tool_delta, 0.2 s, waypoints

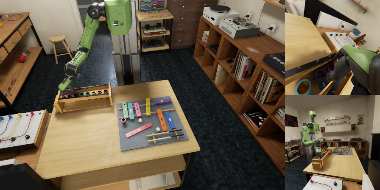R -585 863 956, 2 100 1, -74 1 -67, 25, tips 15 19 124, 15 74 126, 6 44 70, -10 40 63. Base. Camera 981, -2 68 74, 100 3 0

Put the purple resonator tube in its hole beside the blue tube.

R500500496500500501499t500501500i500501500m500500504r500500502 B500500499
